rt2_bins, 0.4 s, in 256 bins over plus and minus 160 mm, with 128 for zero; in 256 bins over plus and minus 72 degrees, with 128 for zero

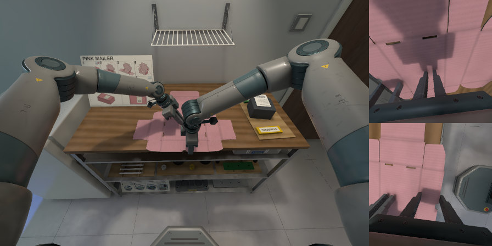R 526 -29 19, 14 0 -99, -99 0 -14, 59. L 674 4 19, 0 -51 -86, 100 0 0, 16. Base. Head 0 47. Camera 133 1 606, 68 0 -73, 0 -100 0

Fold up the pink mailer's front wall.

0 138 128 149 128 128 128 138 128 128 128 128 128 128 224 128 128 128 128 128
